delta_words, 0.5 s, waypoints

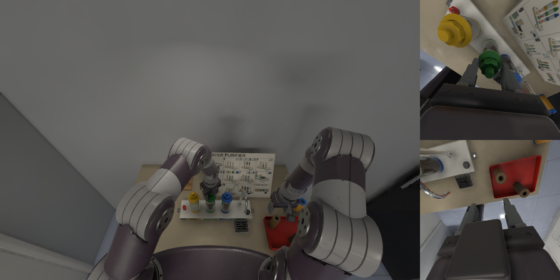R 305 742 305, 0 100 0, 100 0 -1, 59. L 1 809 411, 0 100 -1, 83 1 56, 49. Base. Camera 1015, 0 70 71, 100 0 0

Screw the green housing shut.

R right 0 L near 1 ccw 69 tipleft 1 B500500500
